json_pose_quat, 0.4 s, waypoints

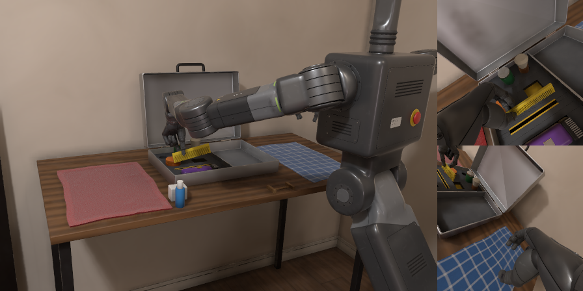R 436 -301 194, 0 1 -100, 98 20 1, 52, tips 15 13 125, 24 81 126, 6 80 125, -10 40 66, -21 39 60. L 614 198 84, -28 -11 -95, -93 29 24, 1, tips 15 -39 125, 24 -55 125, 6 -56 125, -10 -42 56, -22 -42 51. Base. Camera -552 1003 560, 73 -61 -30, -63 -77 4
{"right": {"position": [0.436, -0.301, 0.194], "rotation": [0.001, -0.631, -0.776, -0.004], "gripper": 0.052, "thumb": [0.015, 0.013, 0.125], "index": [0.024, 0.081, 0.126], "middle": [0.006, 0.080, 0.125], "ring": [-0.010, 0.040, 0.066], "little": [-0.021, 0.039, 0.060]}, "left": {"position": [0.614, 0.198, 0.084], "rotation": [0.146, 0.595, -0.789, -0.039], "gripper": 0.001, "thumb": [0.015, -0.039, 0.125], "index": [0.024, -0.055, 0.125], "middle": [0.006, -0.056, 0.125], "ring": [-0.010, -0.042, 0.056], "little": [-0.022, -0.042, 0.051]}, "base": [0.000, 0.000, 0.000]}

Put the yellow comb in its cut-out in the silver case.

{"right": {"ring": [-0.010, 0.041, 0.065]}, "left": {"position": [0.603, 0.201, 0.080], "rotation": [0.098, 0.609, -0.787, 0.025], "gripper": 0.000, "thumb": [0.017, -0.056, 0.119], "index": [0.022, -0.048, 0.123], "middle": [0.006, -0.048, 0.122], "ring": [-0.010, -0.042, 0.057]}}
